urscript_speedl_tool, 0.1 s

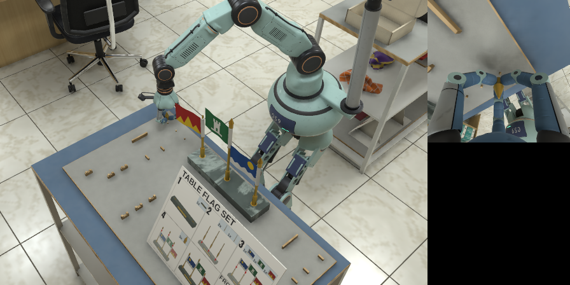R -152 1260 1286, 0 100 0, 49 0 87, 8, tips 0 -12 131, 10 6 132, -11 6 132. Base. Camera 2137, 2 73 68, 100 -2 0

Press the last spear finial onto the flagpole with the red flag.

speedl(in_tool([-0.041, -0.087, -0.227, 0.15, 0.11, -0.15]), a=5)
rq_move(255)
set_thumb([0.000, 0.000, 0.000])
set_index([0.000, 0.000, 0.000])
set_middle([0.000, 0.000, 0.000])
set_base([0.000, 0.000, 0.00])
